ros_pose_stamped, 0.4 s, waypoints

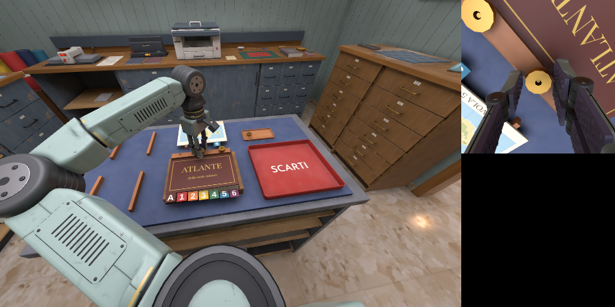R 672 31 952, 0 1 -100, -77 63 0, 33. Base. Camera 236 -13 1349, 70 -11 -71, -16 -99 0
pose: {position: {x: 0.6716, y: 0.0306, z: 0.9516}, orientation: {x: -0.427, y: 0.904, z: 0.002, w: 0.002}}
gripper: {position: 0.0330}
base: {forward: 0.0000, left: 0.0000, turn_left: 0.000}

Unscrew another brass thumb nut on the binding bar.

pose: {position: {x: 0.6708, y: 0.0313, z: 0.9517}, orientation: {x: -0.101, y: 0.995, z: 0.001, w: 0.002}}
gripper: {position: 0.0150}
base: {forward: -0.0002, left: 0.0000, turn_left: 0.000}
